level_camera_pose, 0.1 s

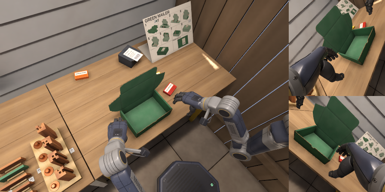R 242 725 366, -13 99 9, -73 -16 67, 74, tips 15 2 125, 21 92 125, 4 92 125, -13 92 122, -27 92 108. L -45 722 227, 0 98 18, 2 18 -98, 62, tips 15 -9 124, 21 -85 126, 4 -86 125, -12 -86 121, -27 -88 109. Base. Camera 896, 6 86 51, 100 -7 0
R561681341487599509427484567074t500500500i500500500m500500500r500500500l500500500 L489680307500598518502518402062t500500500i500500500m500500500r500500500l500500500 B500500500

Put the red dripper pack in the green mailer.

R567684354486599502425489565076t500499500i500501500m500501500r500501500l500502500 L489681307500598517502517402062
